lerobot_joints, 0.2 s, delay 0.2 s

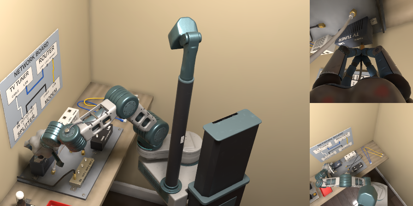R joints -67 -32 30 85 64 46 -14, 289 577 139, 62 8 -78, 39 84 39, 8, tips 0 -14 157, 14 0 158, 0 14 156, -13 0 156. Torso joints 552. Base. Camera -910 912 1312, 64 -47 -61, -55 -83 7
{"j1.pos": -67.1, "j2.pos": -32.2, "j3.pos": 30.0, "j4.pos": 85.0, "j5.pos": 64.1, "j6.pos": 45.7, "j7.pos": -14.4, "grip.pos": 5, "thumb_x.pos": 0.0, "thumb_y.pos": -13.8, "thumb_z.pos": 157.3, "index_x.pos": 13.9, "index_y.pos": 0.0, "index_z.pos": 157.9, "middle_x.pos": 0.0, "middle_y.pos": 13.7, "middle_z.pos": 155.9, "ring_x.pos": -13.1, "ring_y.pos": 0.0, "ring_z.pos": 155.7, "t1.pos": 551.9, "forward.pos": 0.0, "left.pos": 0.0, "turn_left.pos": 0.0}

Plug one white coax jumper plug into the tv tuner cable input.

{"j1.pos": -67.1, "j2.pos": -32.1, "j3.pos": 30.0, "j4.pos": 84.9, "j5.pos": 64.1, "j6.pos": 45.8, "j7.pos": -14.5, "grip.pos": 19, "thumb_x.pos": 0.0, "thumb_y.pos": -22.8, "thumb_z.pos": 157.3, "index_x.pos": 22.9, "index_y.pos": 0.0, "index_z.pos": 156.9, "middle_x.pos": 0.0, "middle_y.pos": 26.7, "middle_z.pos": 158.0, "ring_x.pos": -28.8, "ring_y.pos": 0.0, "ring_z.pos": 158.0, "t1.pos": 551.8, "forward.pos": 0.0, "left.pos": 0.0, "turn_left.pos": 0.0}
